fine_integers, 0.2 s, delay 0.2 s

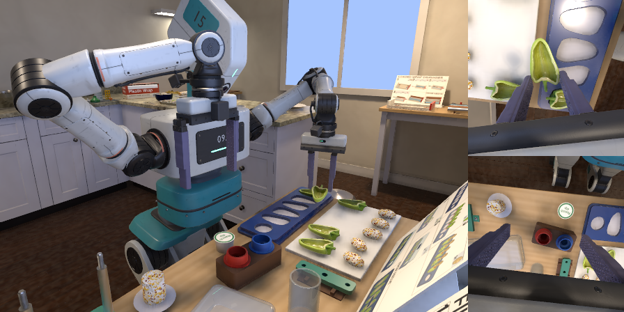R 310 -208 231, 0 0 -100, 0 100 0, 128. L 366 215 84, 1 0 -100, -95 -32 -1, 49. Base. Camera 777 -646 466, -64 71 -29, 74 67 -1
30975,-20779,23097,-11,-31413,-24,12800,36564,21487,8359,-25492,18247,-65,4939,0,0,0

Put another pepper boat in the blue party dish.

30970,-20772,23109,-9,-31425,-19,12800,31739,21480,8353,-30444,7626,-17,4626,-12,-2,-2
